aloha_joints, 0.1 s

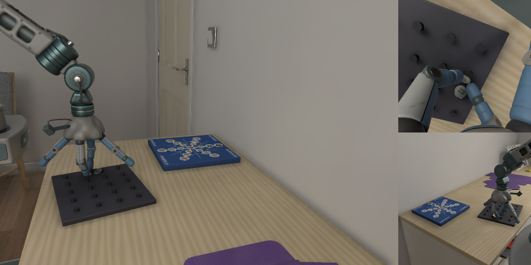R joints 123 -113 31 106 0 42 -81, 350 -207 36, 0 0 -100, 33 94 0, 13, tips 0 -16 158, 124 0 138, 0 16 158, -124 0 138. Torso joints 548. Base. Camera 321 -1077 403, 38 88 -29, 92 -39 3
[2.149, -1.975, 0.547, 1.857, 0.006, 0.737, -1.412, 0.08, 0.000, -0.016, 0.158, 0.124, 0.000, 0.138, 0.000, 0.016, 0.158, -0.124, 0.000, 0.138, 0.548, 0.000, 0.000, 0.000]

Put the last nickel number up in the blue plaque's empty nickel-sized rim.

[2.149, -1.976, 0.547, 1.857, 0.006, 0.737, -1.412, 0.02, 0.000, -0.010, 0.158, 0.123, 0.000, 0.138, 0.000, 0.010, 0.158, -0.124, 0.000, 0.138, 0.548, 0.000, 0.000, 0.000]
